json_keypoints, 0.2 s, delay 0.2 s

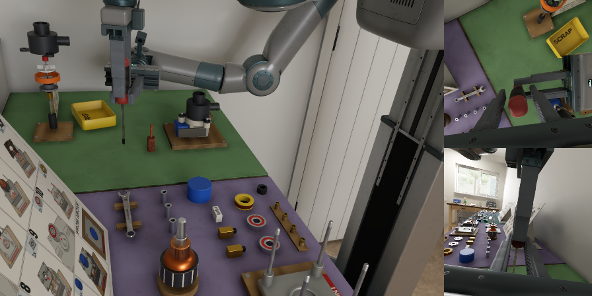R 671 -95 154, 26 96 0, 96 -26 0, 26. L 672 -91 182, 0 0 -100, -26 -97 0, 56. Base. Camera 734 712 484, -31 -82 -48, -95 30 10
{"right": {"points": [639.4, -210.7, 154.2, 648.6, -88.9, 154.1, 693.4, -101.1, 154.1]}, "left": {"points": [671.7, -90.6, 301.7, 661.8, -127.3, 181.6, 681.7, -53.8, 181.7]}, "base": [0.0, 0.0, 0.000]}

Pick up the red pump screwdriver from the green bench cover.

{"right": {"points": [639.3, -210.8, 154.4, 661.2, -92.3, 154.4, 680.7, -97.7, 154.3]}, "left": {"points": [672.1, -90.8, 302.4, 669.5, -100.2, 182.4, 674.7, -80.9, 182.5]}, "base": [0.1, -0.1, 0.000]}
